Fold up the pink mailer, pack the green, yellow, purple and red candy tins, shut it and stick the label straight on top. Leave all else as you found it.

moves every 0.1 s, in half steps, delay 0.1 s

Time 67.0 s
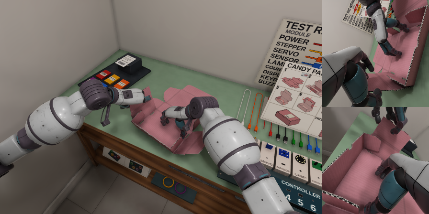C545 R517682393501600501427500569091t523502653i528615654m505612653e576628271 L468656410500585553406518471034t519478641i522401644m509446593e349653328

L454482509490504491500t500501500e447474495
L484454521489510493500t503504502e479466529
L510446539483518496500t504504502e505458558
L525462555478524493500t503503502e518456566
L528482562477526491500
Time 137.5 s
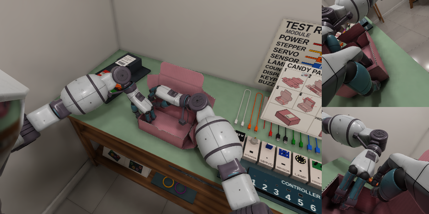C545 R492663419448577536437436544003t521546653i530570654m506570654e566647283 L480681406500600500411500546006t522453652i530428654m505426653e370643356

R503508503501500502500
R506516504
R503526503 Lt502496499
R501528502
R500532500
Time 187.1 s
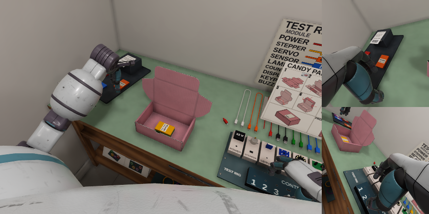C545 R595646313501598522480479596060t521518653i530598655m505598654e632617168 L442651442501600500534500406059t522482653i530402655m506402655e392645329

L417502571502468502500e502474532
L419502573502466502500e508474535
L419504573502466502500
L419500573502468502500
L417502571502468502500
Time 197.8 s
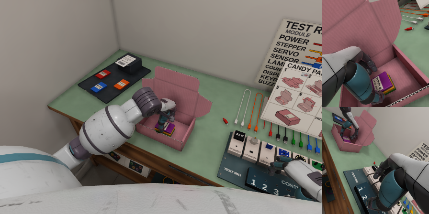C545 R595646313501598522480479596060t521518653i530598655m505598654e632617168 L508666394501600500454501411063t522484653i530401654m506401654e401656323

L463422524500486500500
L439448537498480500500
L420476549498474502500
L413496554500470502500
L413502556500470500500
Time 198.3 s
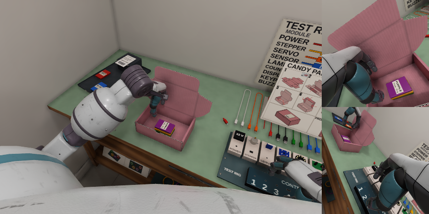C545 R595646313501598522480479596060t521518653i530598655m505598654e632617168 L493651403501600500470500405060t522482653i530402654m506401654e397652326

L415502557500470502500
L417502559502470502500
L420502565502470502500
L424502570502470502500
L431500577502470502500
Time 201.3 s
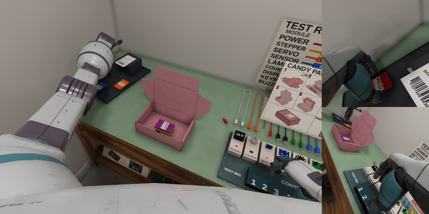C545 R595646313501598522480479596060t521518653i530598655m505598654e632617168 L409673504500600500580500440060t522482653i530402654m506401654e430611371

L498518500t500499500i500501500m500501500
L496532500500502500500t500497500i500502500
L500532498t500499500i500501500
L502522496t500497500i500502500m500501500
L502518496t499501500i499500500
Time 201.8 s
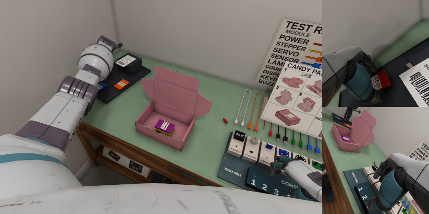C545 R595646313501598522480479596060t521518653i530598655m505598654e632617168 L409679503500600500579500439057t522480653i530403654m506402654e431612371

L502514498
L502512498i500499500
Lm500498501
L500510500498500500500t500502500
Lm500497501
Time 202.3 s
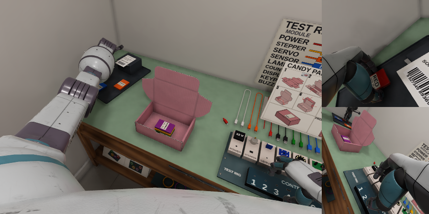C545 R595646313501598522480479596060t521518653i530598655m505598654e632617168 L409680503500600501579500439055t521480653i530403654m506405654e431612371

hold
Lt500499500i500501500m500500501
Lt500495500i500505500m500504501
hold
Li500505500m500505500
Lt500499500i500500501m500501500
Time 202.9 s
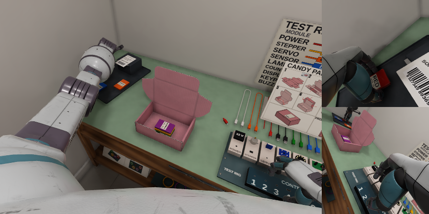C545 R595646313501598522480479596060t521518653i530598655m505598654e632617168 L409680503500600500579500439052t521479653i530407655m506408655e431611371

Lt500493499i500503499m500502499
Lt501486498i500507499m500503499
Lt501482497i500510498m500505498
L498506500i500509499m500505499
L498490500t501482497i500510498m500506498
L500466500m500506499
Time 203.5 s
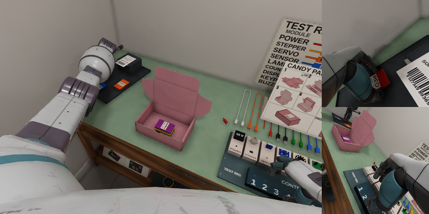C545 R595646313501598522480479596060t521518653i530598655m505598654e632617168 L410680503500600500579500439049t521477653i530408654m506408654e431612371

L500430500
L502404496
L510396487
L523404474498502500500
L538428452498508500500e453538468
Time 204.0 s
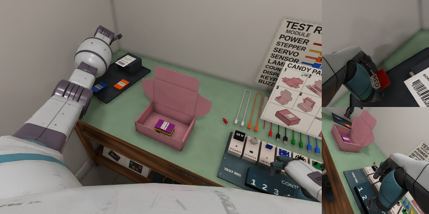C545 R595646313501598522480479596060t521518653i530598655m505598654e632617168 L411659501500600501579501439049t521477653i530408654m506408654e423615368

L548454433498516500500
L555478420498524500500
L558490414498528498500
L558500412496530498500
L560502412496530498500
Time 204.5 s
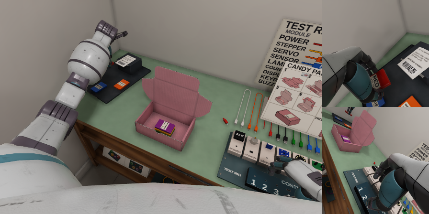C545 R595646313501598522480479596060t521518653i530598655m505598654e632617168 L426650481499600502566502425049t521477653i530408654m506408654e408632353

L560500412496530498500
L560500412496530500500e465532454
L560500412496528500500e467526456
L560500414496528498500
L560500414496530498500
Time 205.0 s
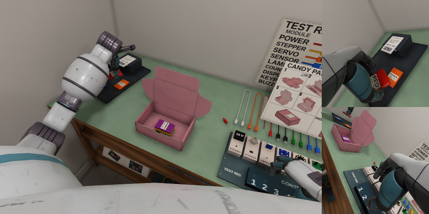C545 R595646313501598522480479596060t521518653i530598655m505598654e632617168 L442649457499600502543502410049t521477653i530408654m506408654e399641339

L560500412496530498500
L560500412496530500500
L560500412498530500500
L562500415498530498500
L564500417496530498500
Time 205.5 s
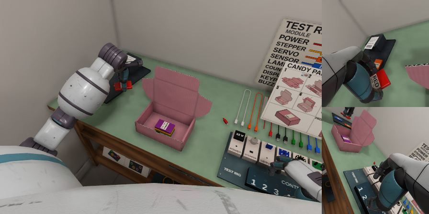C545 R595646313501598522480479596060t521518653i530598655m505598654e632617168 L459649434499600502516502401049t521477653i530408654m506408654e394648328

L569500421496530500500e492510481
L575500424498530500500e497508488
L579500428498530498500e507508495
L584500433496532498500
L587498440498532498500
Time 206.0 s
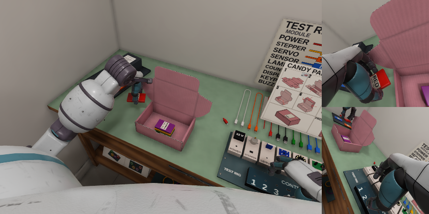C545 R595646313501598522480479596060t521518653i530598655m505598654e632617169 L479650413500600501487501401049t521477653i530408654m506408654e394650325

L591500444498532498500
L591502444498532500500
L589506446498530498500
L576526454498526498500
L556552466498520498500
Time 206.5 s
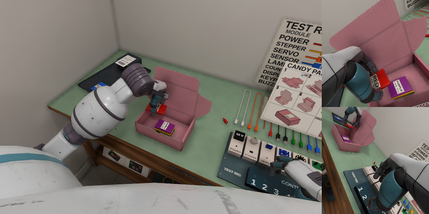C545 R595646313501598522480479596060t521518653i530598655m505598654e632617169 L502651397500600501460500409049t521477653i530408654m506408654e402653328

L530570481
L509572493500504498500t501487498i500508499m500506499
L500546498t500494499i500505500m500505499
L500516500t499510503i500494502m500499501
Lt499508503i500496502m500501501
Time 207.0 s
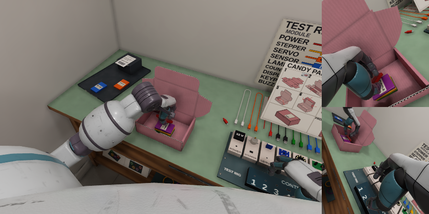C545 R595646313501598522480479596060t521518653i530598655m505598654e632617168 L508665394500600500453500412020t522458650i530420653m506416653e401656322

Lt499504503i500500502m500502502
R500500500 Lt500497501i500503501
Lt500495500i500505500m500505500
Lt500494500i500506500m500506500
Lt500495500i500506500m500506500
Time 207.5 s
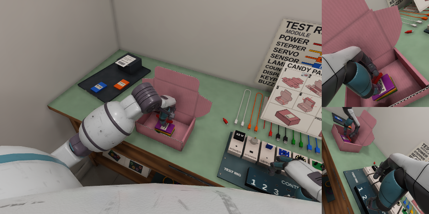C545 R595646313501598522480479596060t521518653i530598655m505598654e632617168 L508665394500600500453500412023t522463653i530419655m506419655e401656322

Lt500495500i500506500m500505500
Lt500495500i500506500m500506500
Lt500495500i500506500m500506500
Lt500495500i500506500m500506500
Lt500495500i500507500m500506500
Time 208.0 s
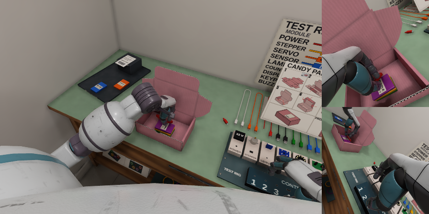C545 R595646313501598522480479596060t521518653i530598655m505598654e632617168 L508665394500600500453500412006t522455654i530428655m506429655e401656322

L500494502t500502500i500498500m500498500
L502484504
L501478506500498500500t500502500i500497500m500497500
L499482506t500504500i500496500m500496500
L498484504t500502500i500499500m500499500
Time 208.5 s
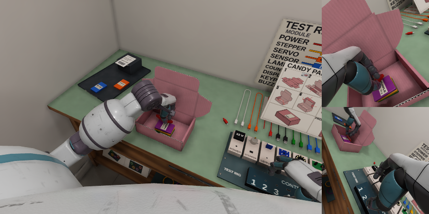C545 R595646313501598522480479596060t521518653i530598655m505598654e632617168 L508662395500600500454500411007t522455654i530428655m506428655e402656324

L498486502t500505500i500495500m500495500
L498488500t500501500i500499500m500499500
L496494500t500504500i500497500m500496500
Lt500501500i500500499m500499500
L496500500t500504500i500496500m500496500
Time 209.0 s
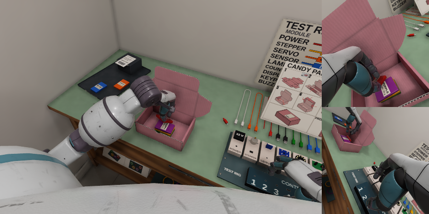C545 R595646313501598522480479596060t521518653i530598655m505598654e632617168 L507659395500600500454500411015t521460654i530424655m506424655e402655325

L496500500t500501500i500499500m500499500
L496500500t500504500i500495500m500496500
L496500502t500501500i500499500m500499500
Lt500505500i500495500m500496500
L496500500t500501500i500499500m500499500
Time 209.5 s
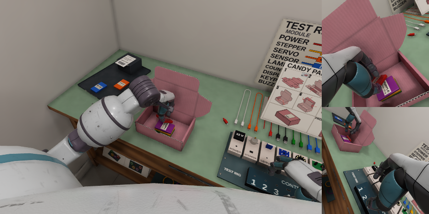C545 R595646313501598522480479596060t521518653i530598655m505598654e632617168 L506659395500600500454500411022t521463654i530421655m506420655e401655325

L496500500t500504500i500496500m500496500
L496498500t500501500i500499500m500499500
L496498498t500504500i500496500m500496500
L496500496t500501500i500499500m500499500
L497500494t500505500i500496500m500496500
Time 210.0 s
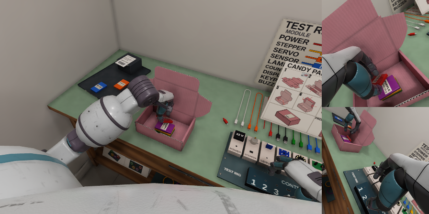C545 R595646313501598522480479596060t521518653i530598655m505598654e632617168 L505659395500600500454500411031t521467654i530416655m506416655e400654324

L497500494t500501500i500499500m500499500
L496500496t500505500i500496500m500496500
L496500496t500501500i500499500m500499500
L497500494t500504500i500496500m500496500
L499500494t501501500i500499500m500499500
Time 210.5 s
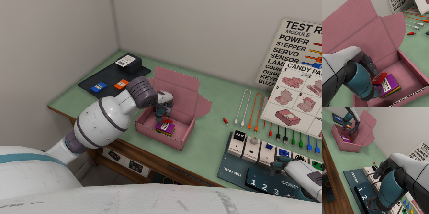C545 R595646313501598522480479596060t521518653i530598655m505598654e632617168 L504659393500600500454500411038t521471654i530413655m506413655e399655323

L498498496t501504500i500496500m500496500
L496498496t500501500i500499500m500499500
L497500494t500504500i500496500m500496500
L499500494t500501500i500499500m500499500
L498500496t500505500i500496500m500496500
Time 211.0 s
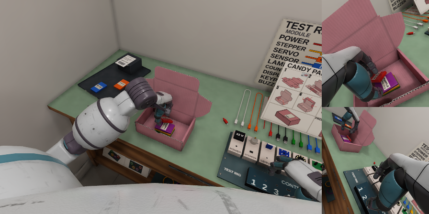C545 R595646313501598522480479596060t521518653i530598655m505598654e632617168 L504659392500600500454500411046t521475654i530409655m506409655e398655322

L496500496t500502500i500499500m500499500
L497500494t500505500i500496500m500496500
L497502494t500501500i500499500m500499500
L497504494502500498500t500504500i500496500m500496500
L497506494504500498500t500501500i500499500m500499500
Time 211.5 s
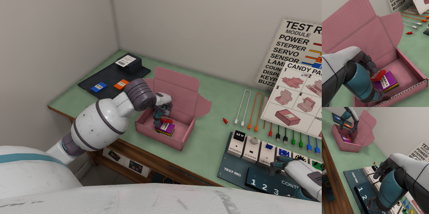C545 R595646313501598522480479596060t521518653i530598655m505598654e632617168 L503659390500600501454501411053t521479654i530405655m506405655e397655320

L497506494506500499500t500504500i500496500m500496500
L497506494506500497500t500501500i500499500m500499500
L495508493504500496500t500505500i500496500m500496500
L497510494506500497500t500502500i500499500m500499500
L497516494509500495500t500505500i500496500m500496500
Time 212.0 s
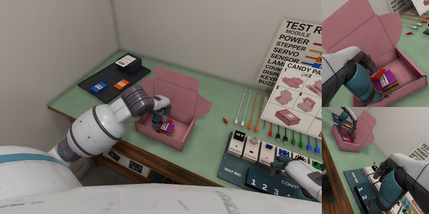C545 R595646313501598522480479596060t521518653i530598655m505598654e632617168 L502661389503600506454506412061t521483654i530401655m506401655e393656315

L497520494509500495500t500506500i500493500m500494500
L495522491511500495500t500510500i500490500m500490500
L497522494511500495500t501512500i500489500m500489500
L496526498511500495500t500515499i500489499m500489499
L498524500511500495500t500513499i500489499m500489499
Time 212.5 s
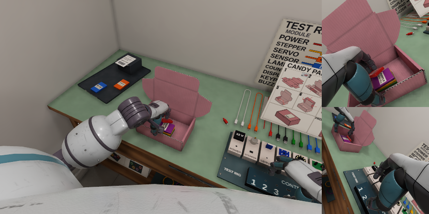C545 R595646313501598522480479596060t521518653i530598655m505598654e632617168 L502666387507599515454516413085t521495654i530389655m505390655e389659305

L498522498511500493500t500511500i500489500m500489500
L500516498509500495500t500506500
L500508498
hold
hold
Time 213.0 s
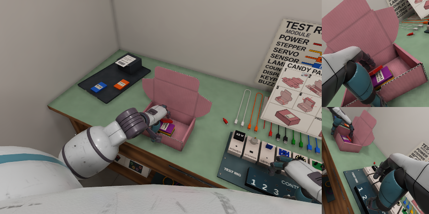C545 R595646313501598522480479596060t521518653i530598655m505598654e632617168 L502670387511597521455524414110t521507653i530377655m505377655e388660299

L500506502
L500510502
L500510500
L500510500
hold
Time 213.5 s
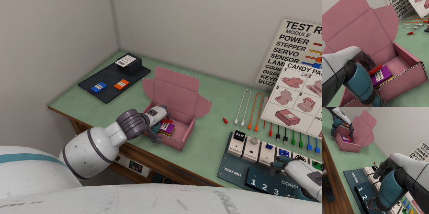C545 R595646313501598522480479596060t521518653i530598655m505598654e632617168 L502672388511597521455524414110t521507653i530377655m505377655e388661298

hold
hold
hold
hold
L500500498
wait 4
L502502500
L500504500
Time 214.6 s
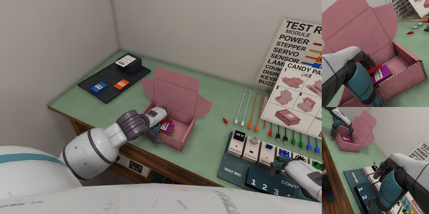C545 R595646313501598522480479596060t521518653i530598655m505598654e632617168 L502673388511597521455524414110t521507653i530377655m505377655e388661298

L498504498
L498504496
L497504494
L497504492
L497502492
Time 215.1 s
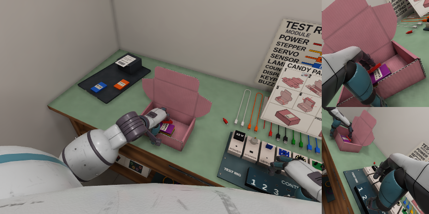C545 R595646313501598522480479596060t521518653i530598655m505598654e632617168 L501674386511597521455524414110t521507653i530376655m505377655e387661296

L495500491
L495502489
L495502489i499501500
L495502489
L495502491
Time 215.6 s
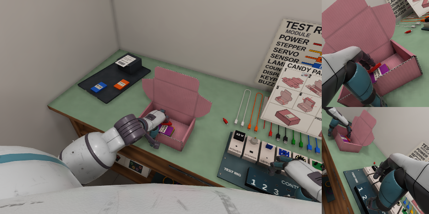C545 R595646313501598522480479596060t521518653i530598655m505598654e632617168 L500674383511597521455524414110t521507653i530377655m505377655e386661294

hold
hold
hold
L502482504498502500500t500496500m500502499
L501460508496504502500t500492500m500506499
L504448515489508507500t500490500m500509500
